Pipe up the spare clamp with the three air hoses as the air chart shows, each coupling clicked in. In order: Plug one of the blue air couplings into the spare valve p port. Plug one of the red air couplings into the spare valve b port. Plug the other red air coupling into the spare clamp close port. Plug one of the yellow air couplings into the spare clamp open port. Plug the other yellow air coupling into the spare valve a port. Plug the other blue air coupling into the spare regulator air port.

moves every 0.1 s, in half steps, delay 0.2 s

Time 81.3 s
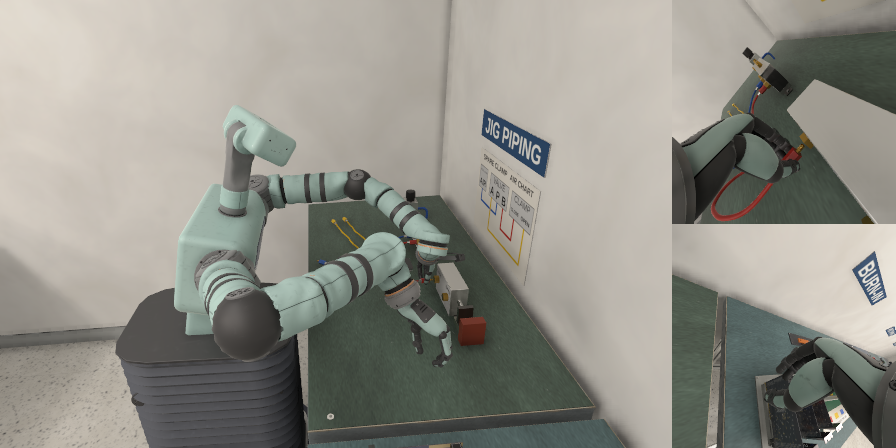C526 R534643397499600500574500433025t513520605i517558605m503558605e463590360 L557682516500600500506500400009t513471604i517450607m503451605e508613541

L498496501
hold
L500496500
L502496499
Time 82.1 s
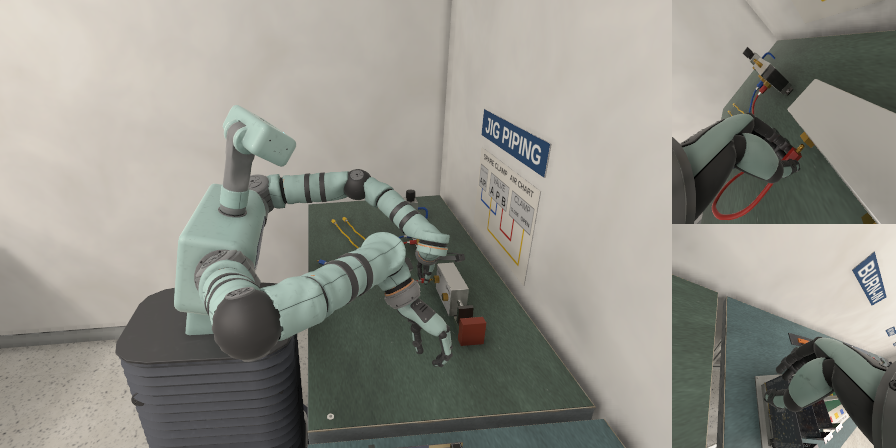C526 R534643397500600500575500433025t513520605i517558605m503558605e463590360 L557682515499600500506500400009t513471604i517450607m503451605e508613541

L503498501
L503496503
hold
hold
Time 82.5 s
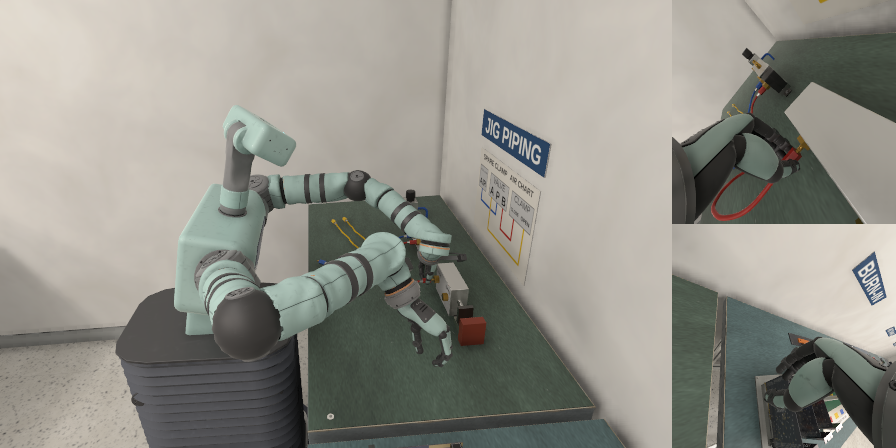C526 R534643397500600500575500433025t513520605i517558605m503558605e463590360 L558682515499600500506500400009t512471604i517450607m503450605e508614540

L501498502t502479492i500515495m501508496
hold
hold
L492496501
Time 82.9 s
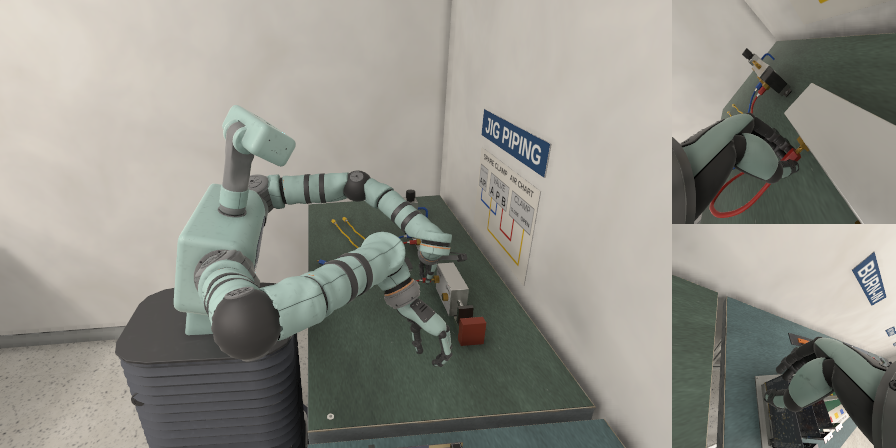C526 R534643397500600500575500433025t513520605i517558605m503558605e463590360 L559682515499600500506500400009t511471604i517450607m503450605e508614539

L485496500
hold
hold
Lt504479492i498514495m500510496
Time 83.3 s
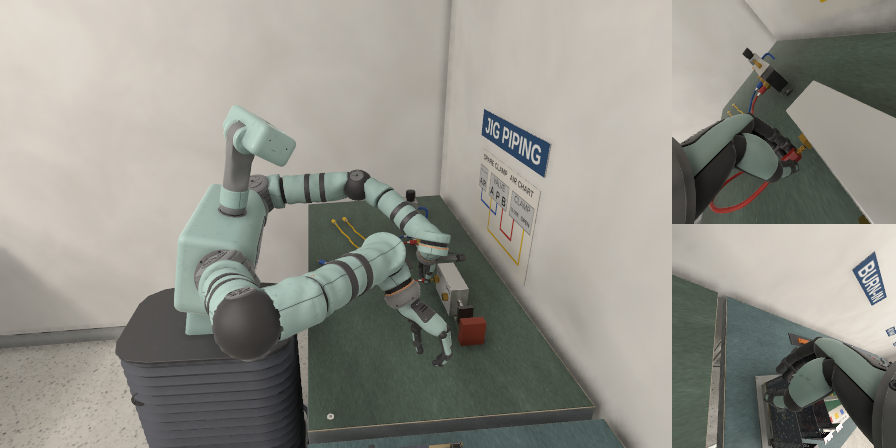C526 R535643397499600500575500433025t513520605i517558605m503558605e463590360 L557682515500600500506500400009t511471604i519451607m504449606e508613541

hold
L497498503
L497500508502500499500
L499502512501500497500
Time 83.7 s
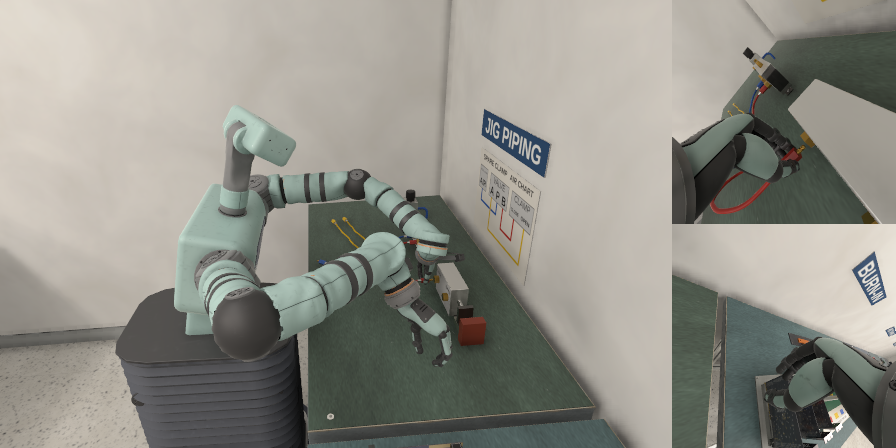C526 R534643397500600500575500433025t513520605i517558605m503558605e463590360 L557682515500600500506500400009t512471604i519450607m504450606e508613541

L500502509
L502498504
L503496503
L503498501
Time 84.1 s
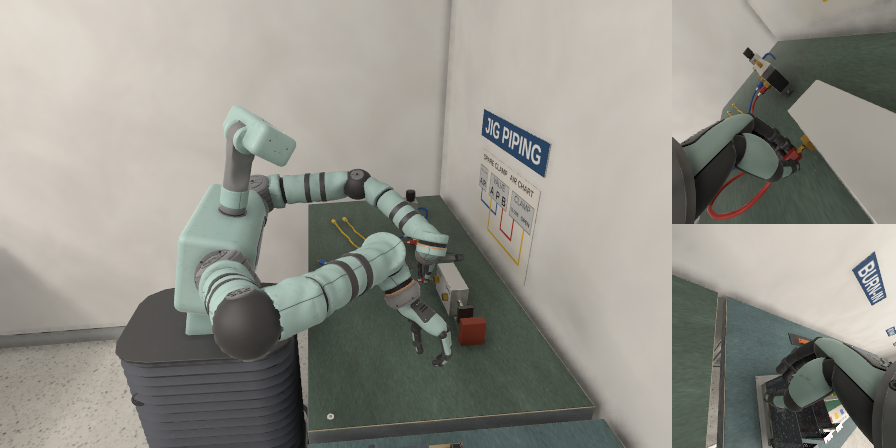C526 R534643397500600500575500433025t513520605i517558605m503558605e463590360 L557683517501600500506500400009t513471604i519450607m504450606e508613542

L503498501
L503496503
hold
hold
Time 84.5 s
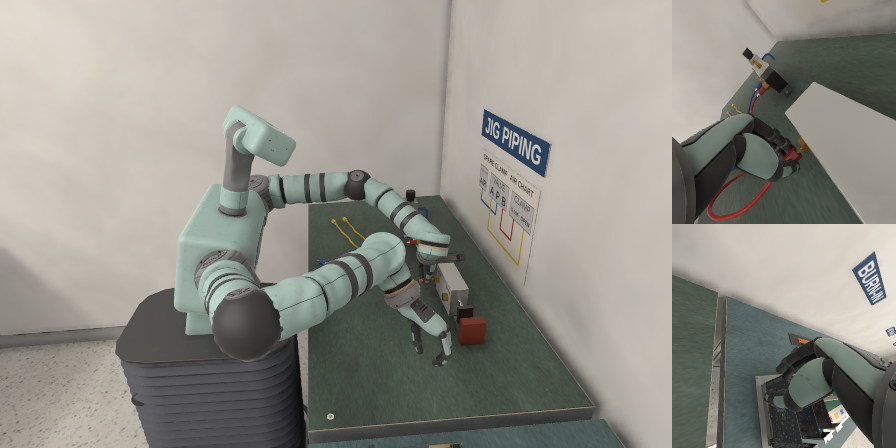C526 R534643397500600500575500433025t513520605i517558605m503558605e463590360 L558683517500600500506500400009t512471604i519450607m504450606e508614541

L495498502
L486496502
L487496501
hold
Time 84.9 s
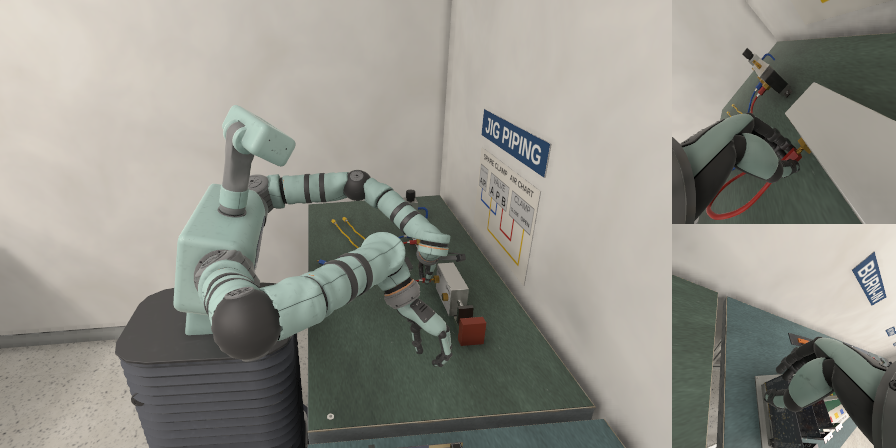C526 R534643397500600500575500433025t513520605i517558605m503558605e463590360 L558683517500600500506500400009t512471604i519450607m504450606e508614541

hold
Lt504479491m500509495
hold
L499498503
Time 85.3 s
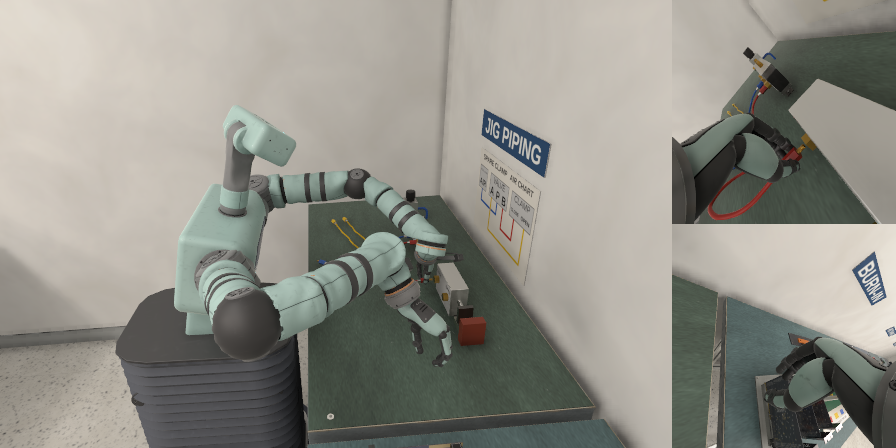C526 R534643397500600500575500433025t513520605i517558605m503558605e463590360 L557683517501600500506500400009t513471604i519450607m504450606e508613542

L501500502
L503500501
L503498501
L503496501500500500500
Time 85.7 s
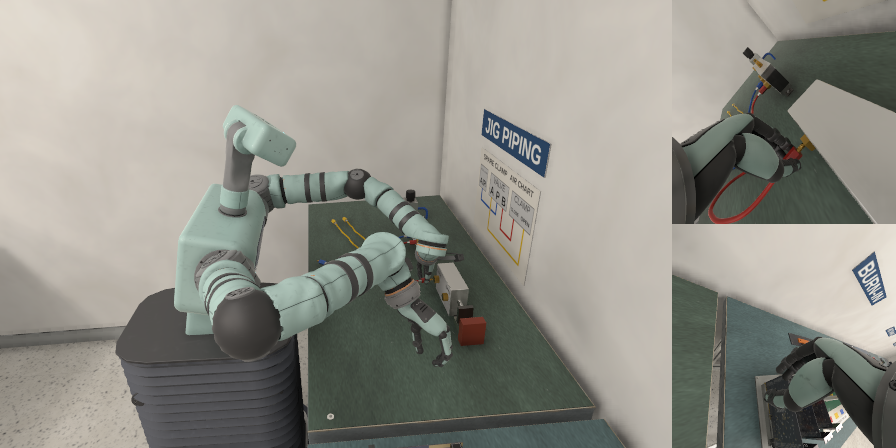C526 R534643397500600500575500433025t513520605i517558605m503558605e463590360 L557683517500600500506500400008t514471604i519450607m503451605e508613542

L503496503
hold
hold
hold
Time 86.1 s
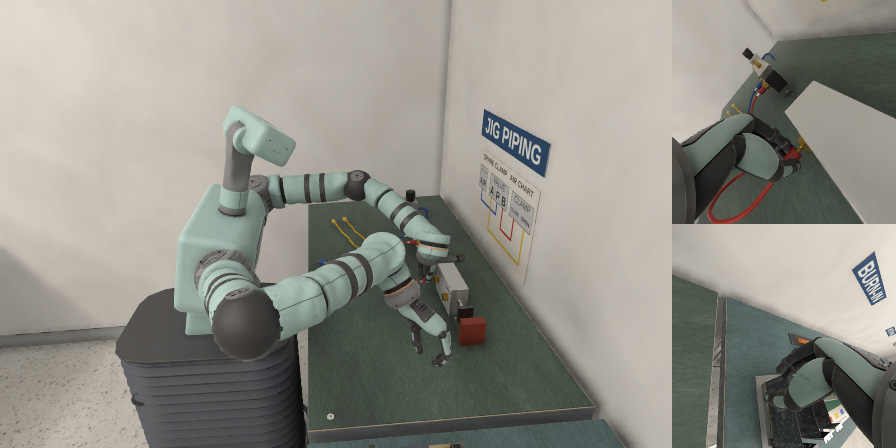C526 R534643397500600500575500433025t513520605i517558605m503558605e463590360 L558683517500600500506500400008t514471604i519450607m503451605e508614541

L492496501
L486496502t502479492i498516494
hold
L494496501
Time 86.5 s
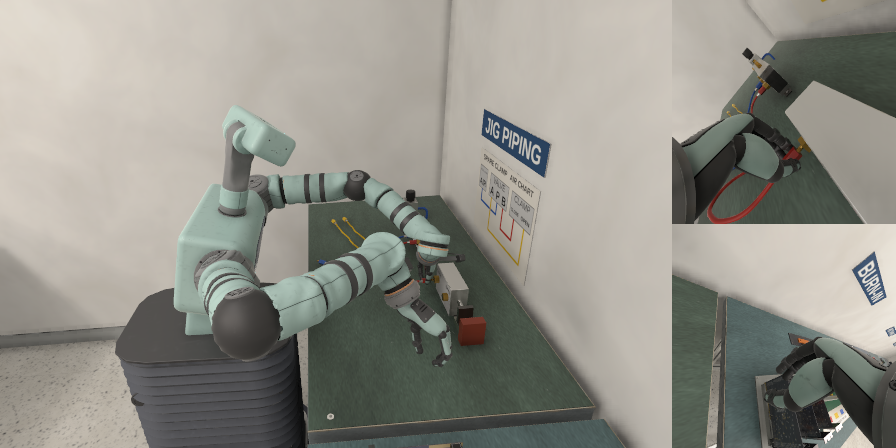C526 R534643397499600500575500433025t513520605i517558605m503558605e463590360 L558683517500600500506500400008t514471604i519450607m503451605e508614541

hold
hold
L501498502498500501500
L504498500t500479491m501507497
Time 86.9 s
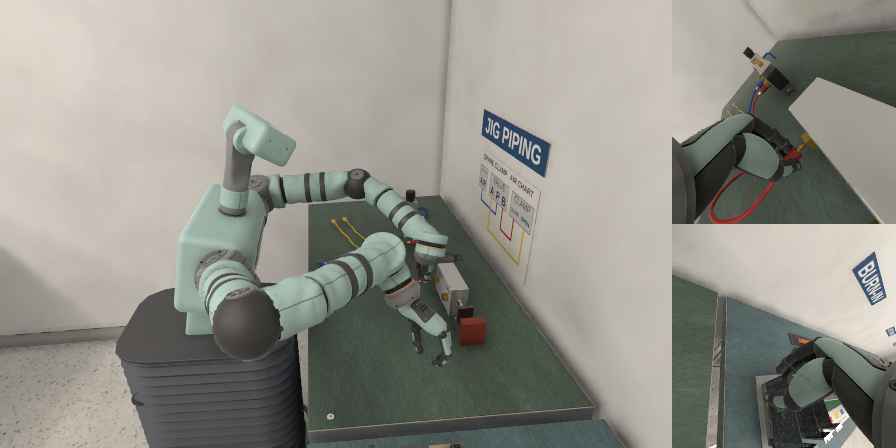C526 R534643397500600500575500433025t513520605i517558605m503558605e463590360 L557683516500600500506500400008t514471604i518450607m503451605e508613542

L504498500
L503498501500500500500
L503496501
L503496503
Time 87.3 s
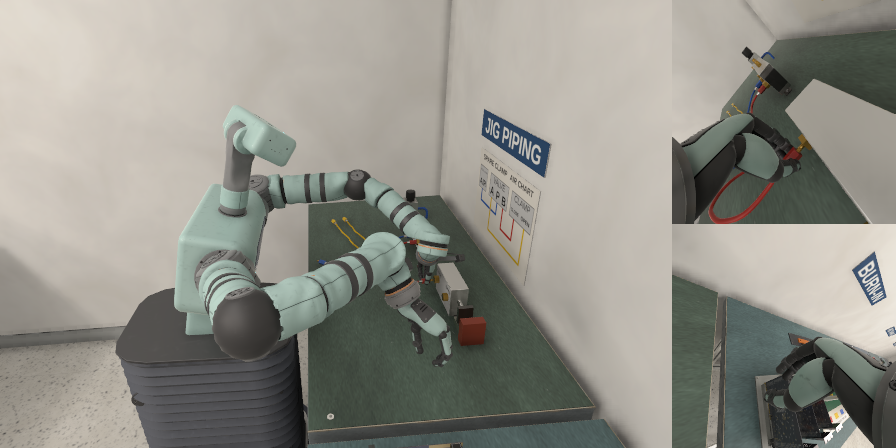C526 R534643397499600500575500433025t513520605i517558605m503558605e463590360 L558683516500600500506500400008t514471604i518450607m504451605e508614541

hold
hold
hold
L492498501
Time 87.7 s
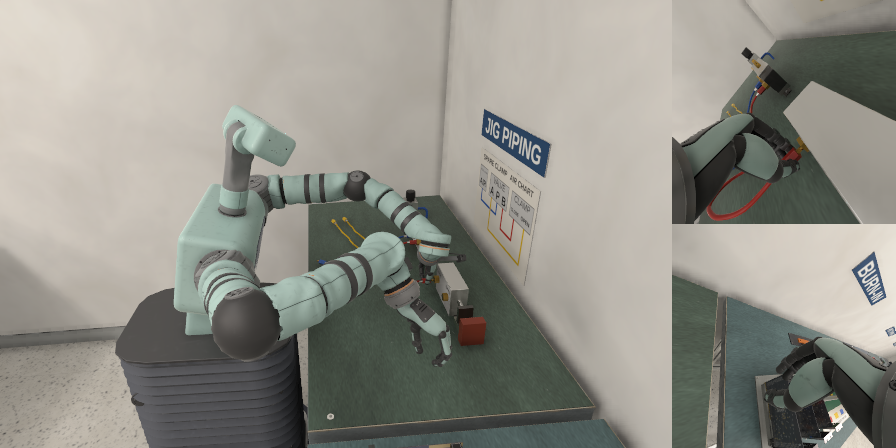C526 R534643397500600500575500433025t513520605i517558605m503558605e463590360 L558683516499600500506500400008t512471604i518450607m504450605e508614540

L485496500
L487496501
hold
hold
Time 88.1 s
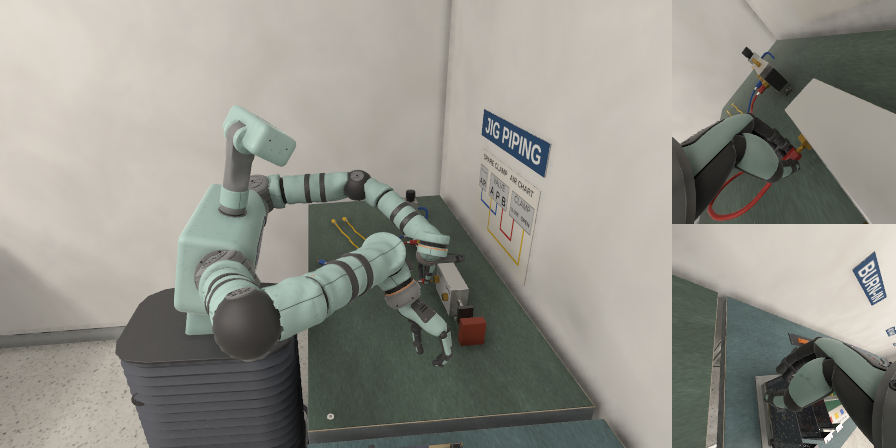C526 R535643397499600500575500433025t513520605i517558605m503558605e463590360 L557683516500600500506500400008t513471604i518450607m504450605e508613541

hold
L500494500
L503492501
L503492501
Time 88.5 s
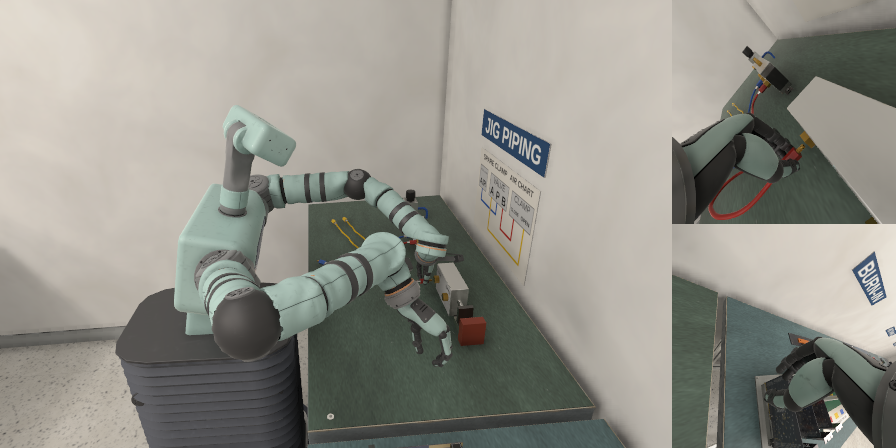C526 R534643397500600500575500433025t513520605i517558605m503558605e463590360 L557683516500600500506500400008t513471604i518450607m504450605e508613542

L503496501
L503498503
L503496503
L501496502
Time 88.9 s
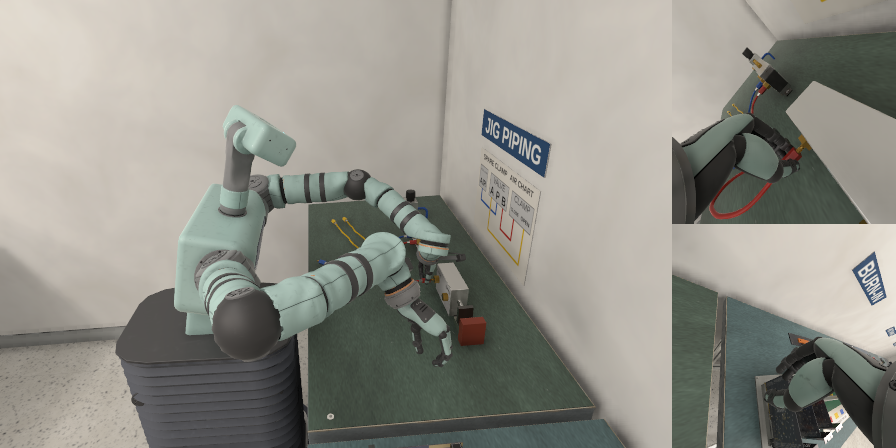C526 R534643397500600500575500433025t513520605i517558605m503558605e463590360 L558682516500600500506500400008t513471604i518450607m504450605e508613540

hold
hold
hold
L501496502
hold
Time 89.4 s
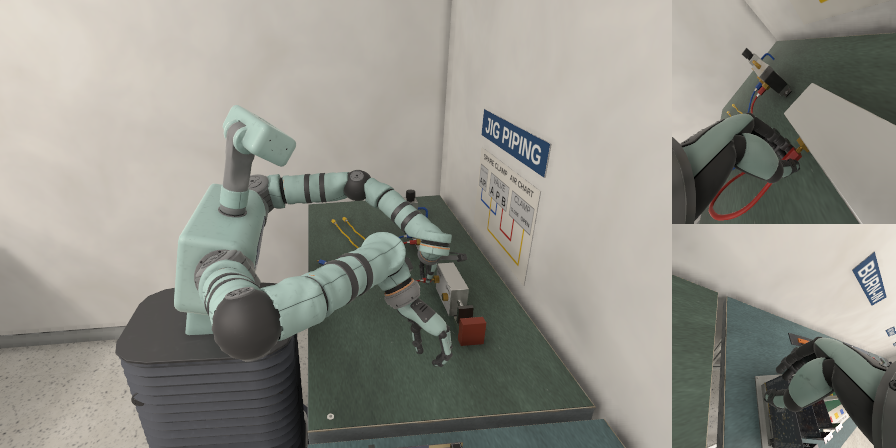C526 R534643397500600500575500433025t513520605i517558605m503558605e463590360 L559682516500600500506500400008t513471604i518450607m504450605e508613540

L501498502
hold
hold
L502496504
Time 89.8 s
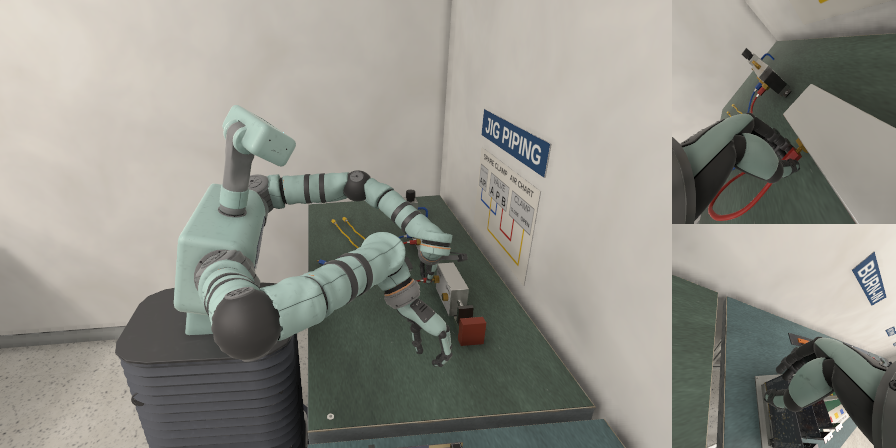C526 R534643397500600500575500433025t513520605i517558605m503558605e463590360 L559682516499600500506500400008t512471604i518450607m504450605e508614539

L503498503t504472486i499521491m500512494
L505498502t505469484i498523490
L506498504t506468483i499523489m500513493
Li500524489
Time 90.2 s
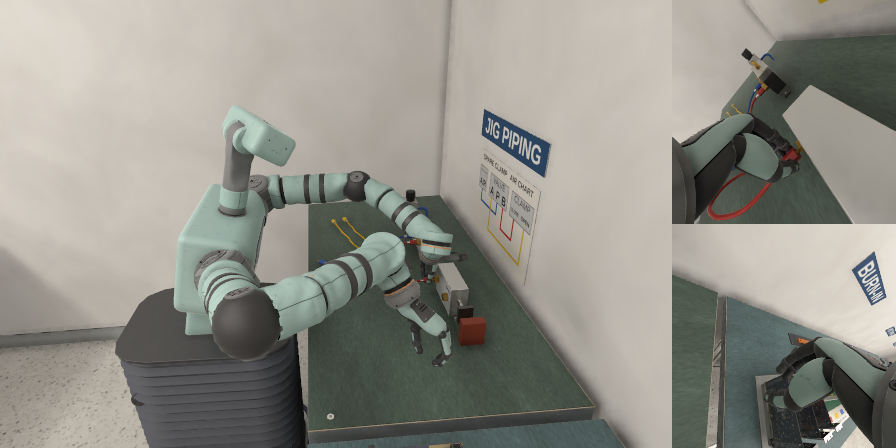C526 R534643397500600500575500433025t513520605i517558605m503558605e463590360 L559682516499600500506500400008t512471604i516450607m504450605e508614539

Li498523489
Li497522490
hold
L501496502t504475489i498517493m501510495
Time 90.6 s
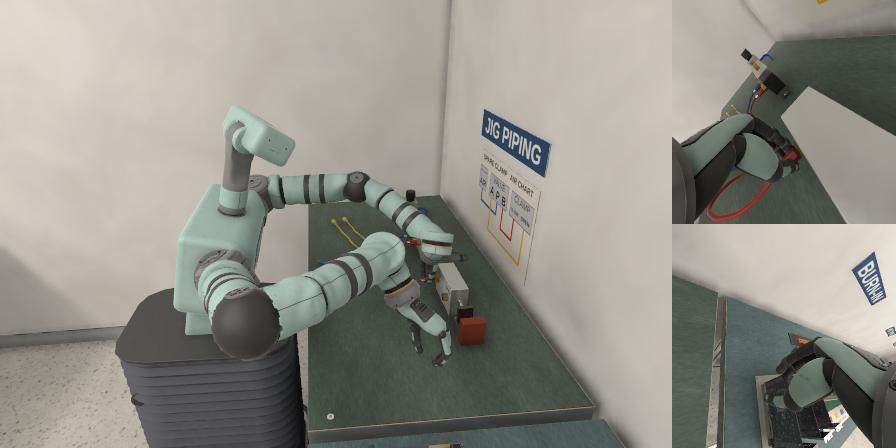C526 R534643397500600500575500433025t513520605i517558605m503558605e463590360 L560683516499600500506500400008t512471604i518451607m503451605e508614539

L499496503t501491497i498506498m500503498
L496498502500500500500t500501500i499500500m500499500
L495498502t500501500i501499500m500499500
L493498503t500502500i501499500m500498500
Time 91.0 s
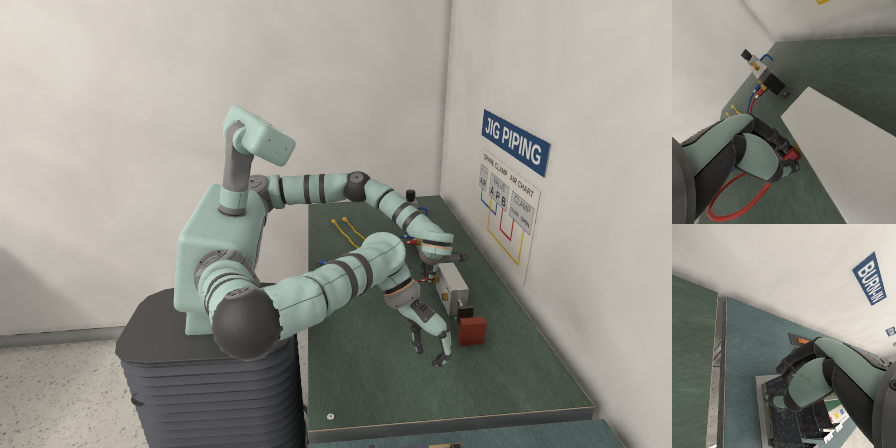C526 R534643397499600500575500433025t513520605i517558605m503558605e463590360 L560682516499600500506500400009t512471604i517449607m502450605e508614539

L490496502t500502500i500498500m500498500
L487498501t500505500i500494499m500495500
L471502504t500506500i500493499m501496500
L457506506500502500500t501503500i500496499
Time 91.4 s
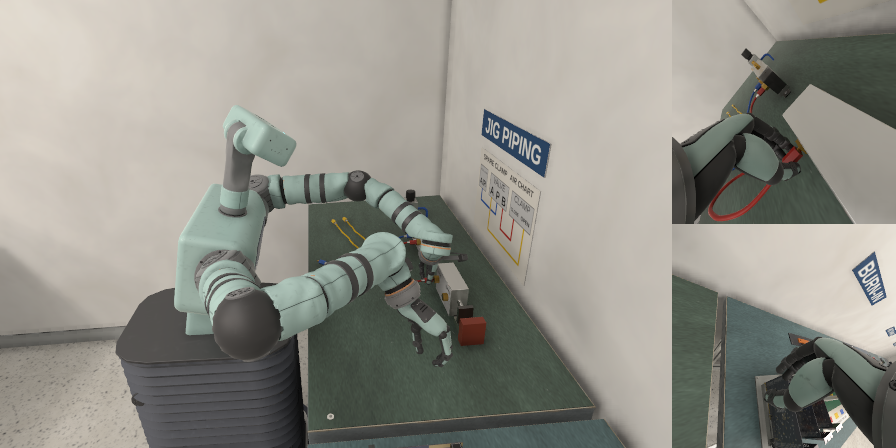C526 R534643397500600500574500433025t513520605i517558605m503558605e463590360 L559683516499600500506500400015t512474604i518447607m502447605e508614540

L469504505i500499499
L488500503500500500500
Lt500499500
Li500501500
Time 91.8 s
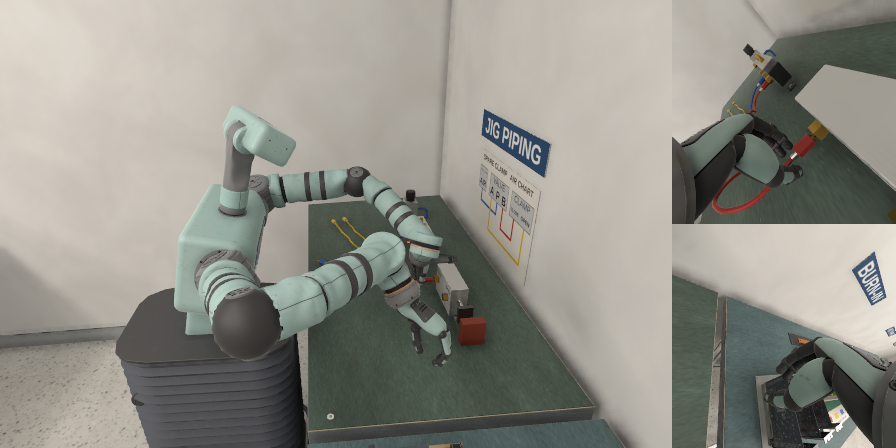C526 R534643397500600500575500433025t513520605i517558605m503558605e463590360 L553684517500600500505500400022t513478604i518443606m503444605e508612544

hold
hold
L496492502
L498488501
L498490501
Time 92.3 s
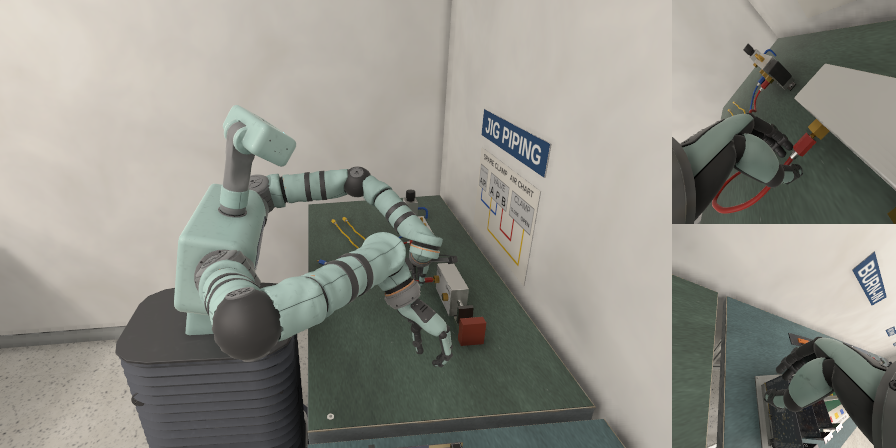C526 R534643397499600500574500433025t513520605i517558605m503558605e463590360 L553684517500600500505500400021t513478604i518444605m503444605e508612544

L498494501
hold
hold
Lt500498500i500503500m500503500
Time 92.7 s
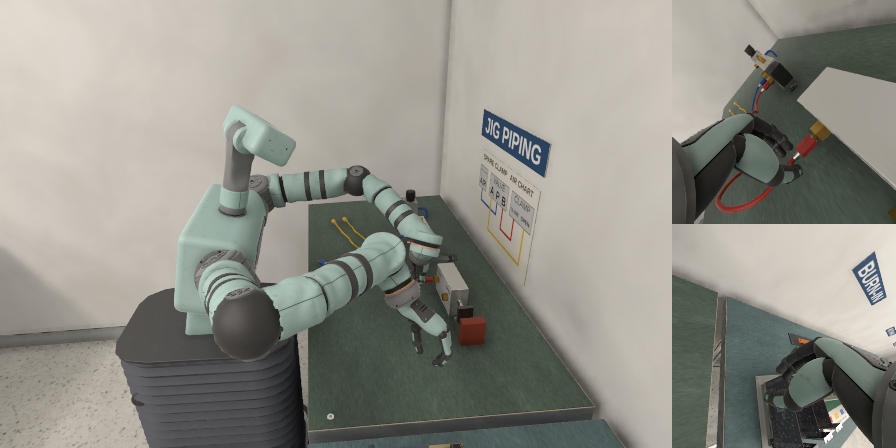C526 R534643397500600500575500433025t513520605i517558605m503558605e463590360 L553683516500600500505500400021t513478604i518444605m503444605e508612544

Lt500496500i500506500m500505500
Lt500496500m500505500
Lt500496500i500506500m500505500
Lt500496500i500506500m500505500
Lt500496500i500506500m500505500
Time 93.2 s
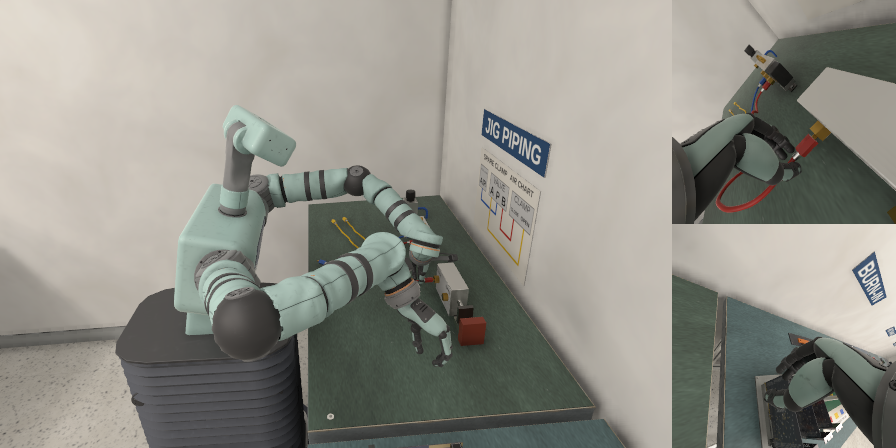C526 R534643397500600500575500433025t513520605i517558605m503558605e463590360 L553683516500600500505500400013t513474604i518449606m503449605e508611544

Lt500495500i500507500m500505500
Lt500495500i500507499m500505500
Lt500494500i500502499m500505500
Lt500493499m500506500
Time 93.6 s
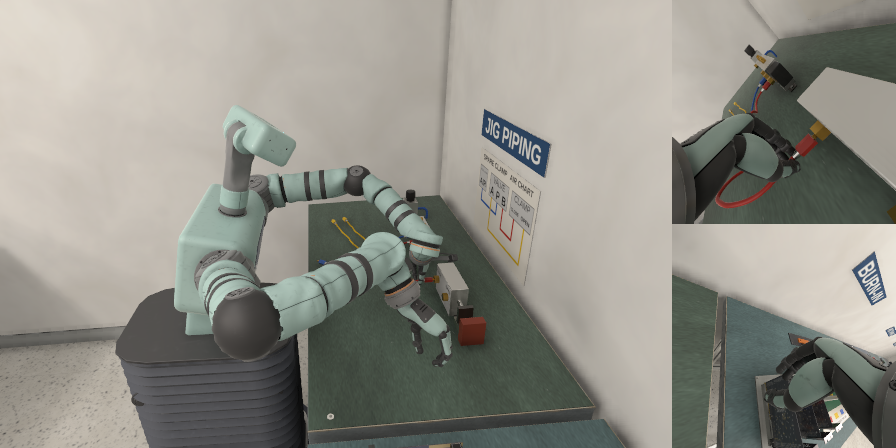C526 R534643397500600500575500433025t513520605i517558605m503558605e463590360 L553683516500600500505500400005t513472605i518455606m503455605e508611544

Lt500495499i499502499
Lt501482494i498513495m501506497
Lt503474490i498518492m501508495
Lt502477492i499515494m501506496
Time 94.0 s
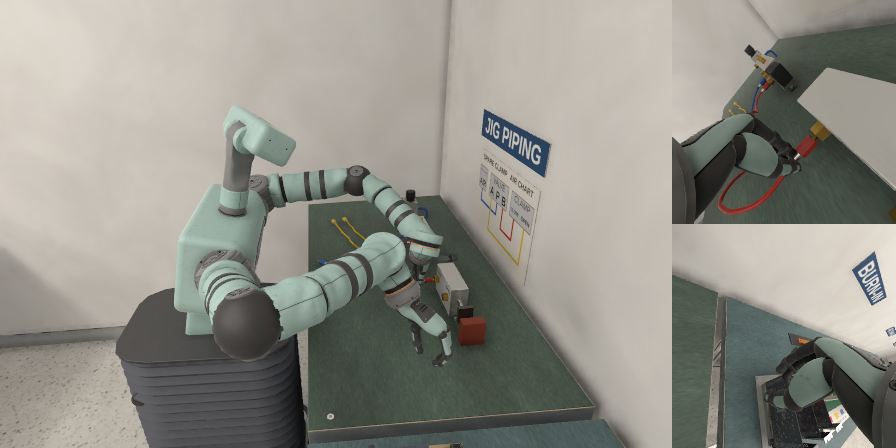C526 R534643397499600500575500433025t513520605i517558605m503558605e463590360 L553683516500600500506500400003t512472606i518456606m503458607e508611544

hold
L497500503t502477491i499516493m501507496
L500504504t503476491
L508502503t503475490i499517492
L514500502t503473489i498518492m500508495
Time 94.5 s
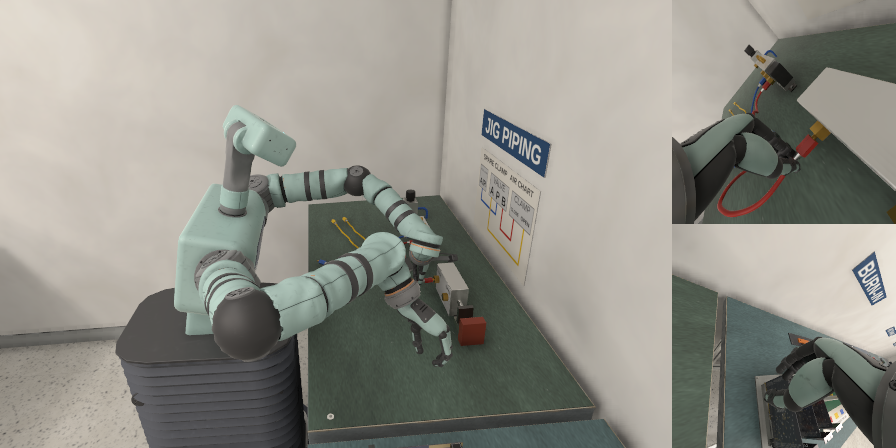C526 R534643397500600500575500433025t513520605i517558605m503558605e463590360 L553683516500600500505500400001t512471606i517457606m504458606e508612544

L521498504t503470487i497520490m500509494
L527498506t504467484i497522488m499511493
L525498506t505464482i497524487m498511493
L522498505t506461479i496526485m497512493
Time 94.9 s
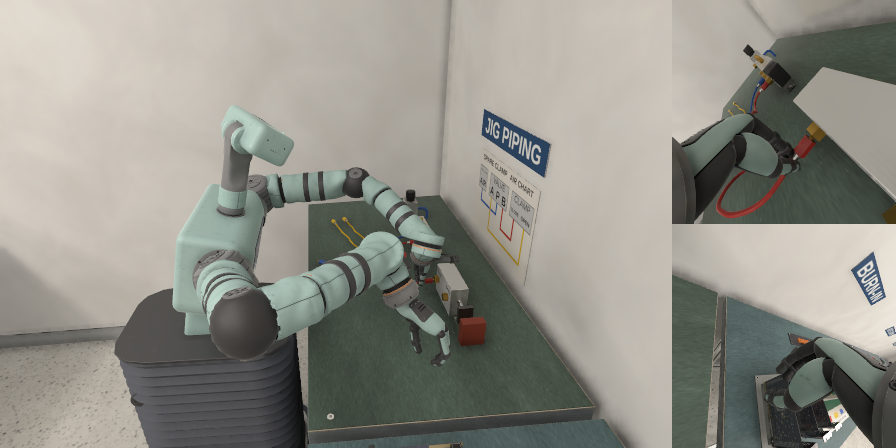C526 R534643397500600500575500433025t513520605i517558605m503558605e463590360 L554683516499600500505500400001t512471606i518457606m506458606e508613542

L513500505e499508503
L500500504
L493498503
L490498502
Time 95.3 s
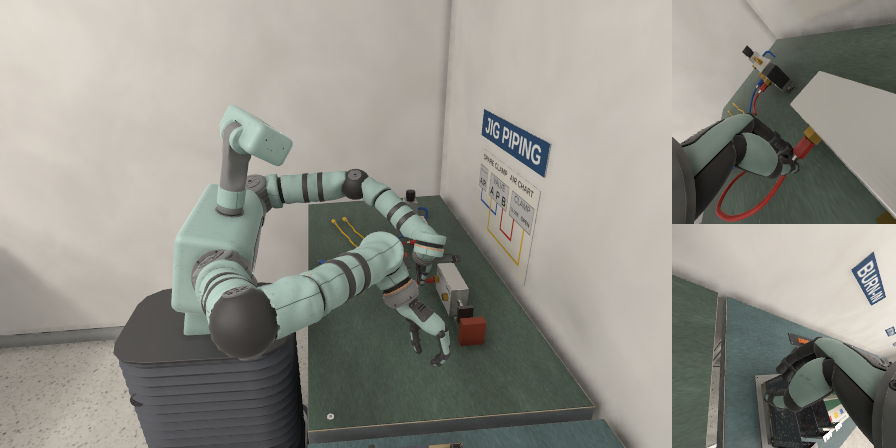C526 R534643397500600500575500433025t513520605i517558605m503558605e464590360 L555683516499600500505500400001t511471605i518457606m505458606e508614542

Lm500513492
hold
hold
L495500502
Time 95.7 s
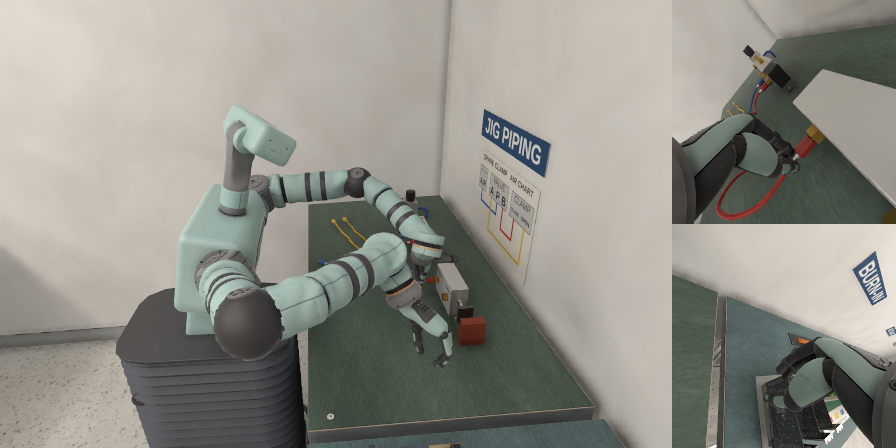C526 R535643397499600500574500433025t513520605i517558605m503558605e464590360 L554683517500600500505500400000t511471605i518457606m504458606e508613544

L496500502
L505498502
L513498505
L516498506
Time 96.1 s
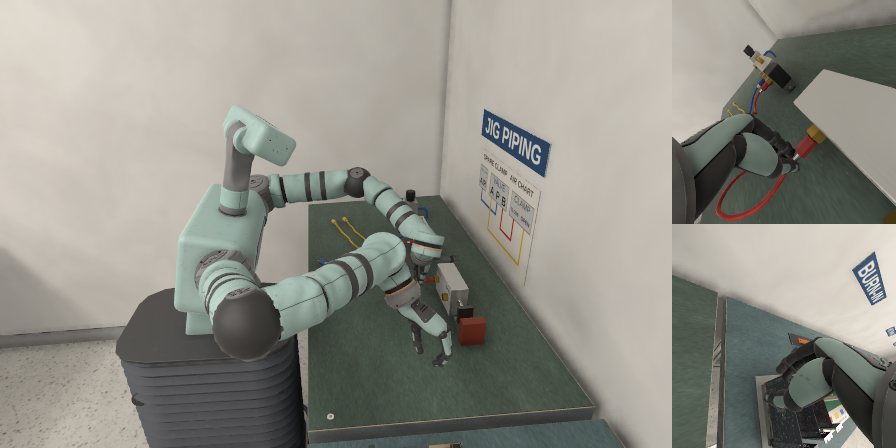C526 R534643397500600500574500433025t513520605i517558605m503558605e463590360 L554683517500600500506500400000t511471605i518457606m503459606e508613544

L516498506
L516498506
hold
hold
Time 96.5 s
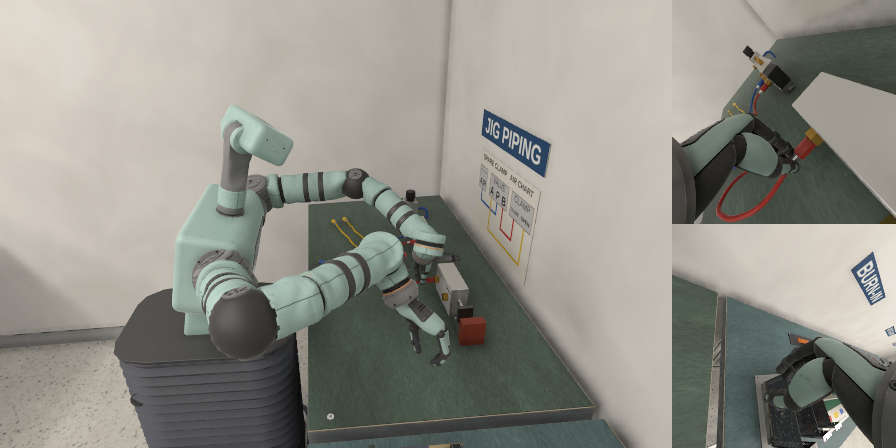C526 R534643397500600500575500433025t513520605i517558605m503558605e464590360 L555683517499600500505500400000t511471605i518457606m503459606e508614543

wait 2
L511498504
L504498505
L498498505
L493498503
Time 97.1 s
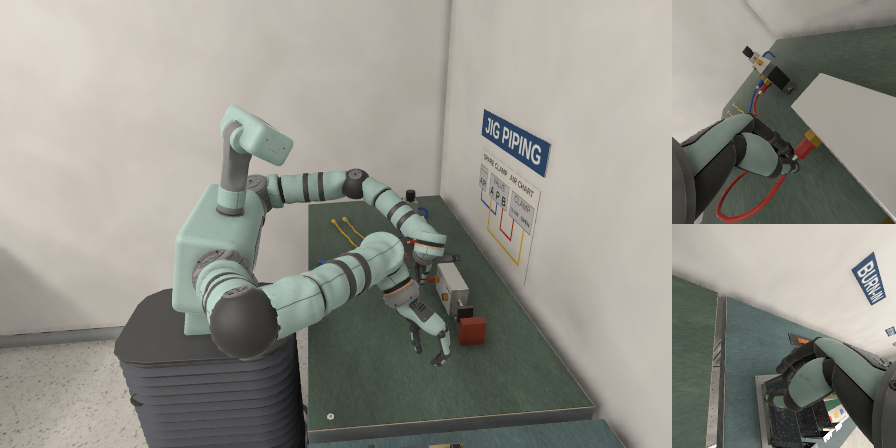C526 R534643397500600500575500433025t513520605i517558605m503558605e464590360 L555683517499600500505500400000t511471605i518457606m503459606e508614543

L488498503
L488498503
hold
L492498501
